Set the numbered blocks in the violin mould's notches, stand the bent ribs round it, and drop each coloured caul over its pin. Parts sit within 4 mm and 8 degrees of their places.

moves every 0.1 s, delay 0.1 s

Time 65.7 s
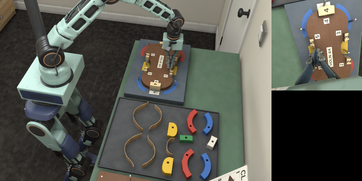C548 R542768531499600499400500510001e472648511

R499505501
R499504500
R499503500
R500501500500500500510
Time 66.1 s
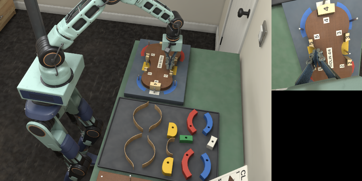C548 R541770531500600499400500510001e472649511

R500501500500500500507
hold
hold
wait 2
R500493500
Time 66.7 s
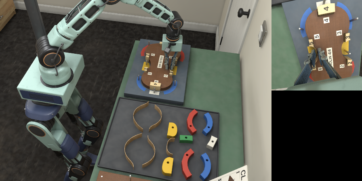C548 R541770531500600500400500510013e472649511

R499485496500501500500
R498480478500502500500
R497481458500503500506
R496487445500504500500
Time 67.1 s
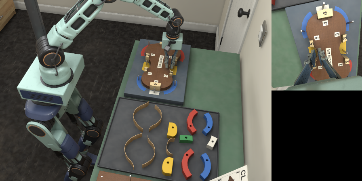C548 R541765528500600499401500511013e470645509

R495494442500505501500
R495498440500505501500
R495499438500505500500
R494500438500505500500
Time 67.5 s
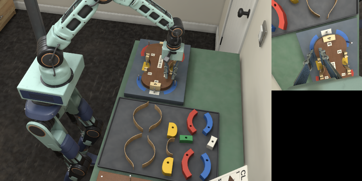C548 R539761502499600500402499518019e467640498

R494500439500505500500e499498472
R495500440500505500500e499499472
R495500439499505500500e500501474
R495500440499504500500
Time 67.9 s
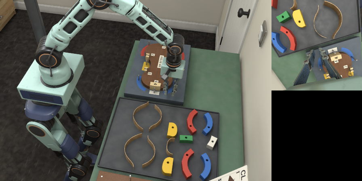C548 R536761475500600501403500526019e466638486

R495500439499504500500
R495500438500505500500
R495502439500505500500
R494506441500505500500
